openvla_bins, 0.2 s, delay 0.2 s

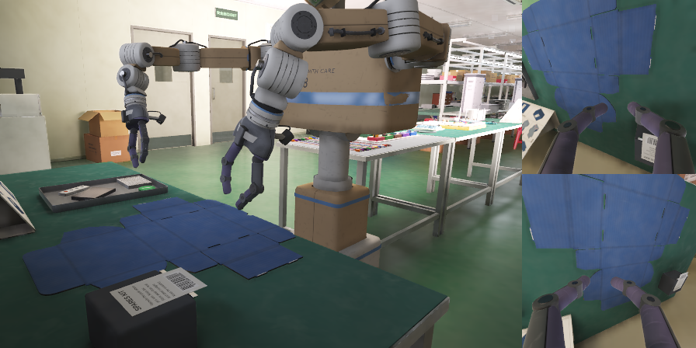R -326 -42 1001, 16 97 -20, 62 -26 -74, 30, tips 0 -36 146, 0 10 147. L -56 31 697, -39 82 42, 56 57 -60, 29, tips 0 36 146, 0 -10 147. Base. Camera 1159, 1 -97 -23

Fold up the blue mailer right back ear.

129 128 128 128 128 128 44 128 131 128 128 128 128 129 128 128 128 128 128 44 128 126 128 128 128 128 130 122 127
